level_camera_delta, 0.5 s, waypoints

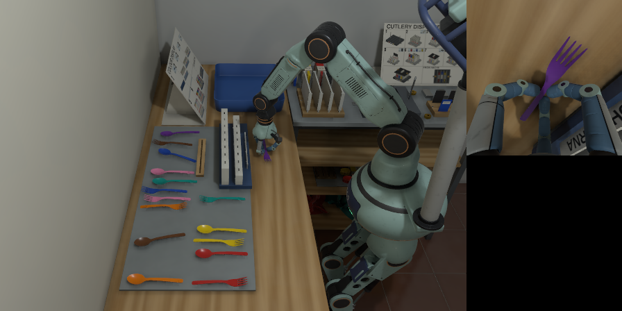R 148 1124 1351, 5 100 1, -100 5 -7, 11, tips 0 -16 133, 10 6 132, -11 7 132. Base. Camera 1973, 1 65 76, 100 -2 0

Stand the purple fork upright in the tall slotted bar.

R500498500500500500489t500507496i495496495m505497495 B500500500
